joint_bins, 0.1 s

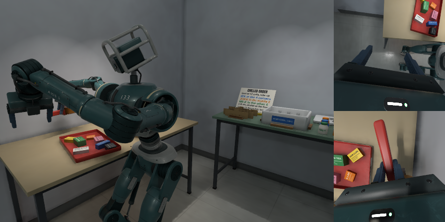R joints 53 110 -73 49 126 -77 -79, 176 -792 186, 29 2 -96, 28 -96 6, 22. L joints 96 31 -66 86 114 -87 149, 476 36 359, -3 -59 -81, -100 5 0, 90. Torso joints 357. Base. Camera 590 827 552, -67 -71 -24, -73 69 0

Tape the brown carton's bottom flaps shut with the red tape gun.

113 130 152 121 125 115 129 1 127 128 128 129 128 128 128 209 129 128 128 128
